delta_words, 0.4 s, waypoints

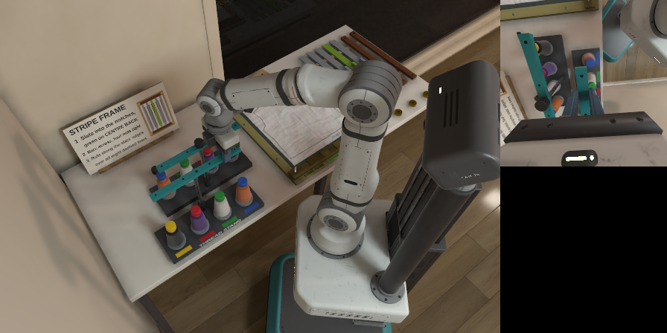R -106 930 696, 0 100 0, 58 0 -82, 19. Base. Camera 1998, -3 82 57, 100 4 0

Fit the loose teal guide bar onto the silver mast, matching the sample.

R left 12 down 2 away 16 ccw 1 close 19
